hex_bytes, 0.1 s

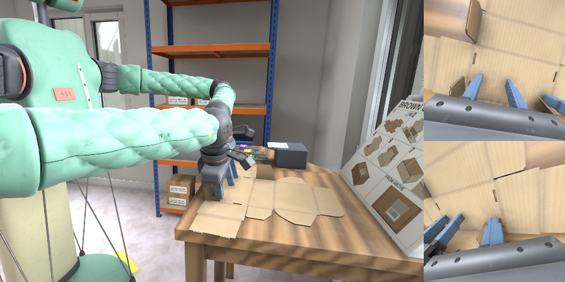R 22 289 576, 10 94 33, -27 34 -90, 0. L 69 293 693, 26 96 -7, -28 0 -96, 50. Base. Camera 1110, 0 24 97, 100 -1 0

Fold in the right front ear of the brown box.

7B17AB81A800800800FE48008008008008008008BE800800800
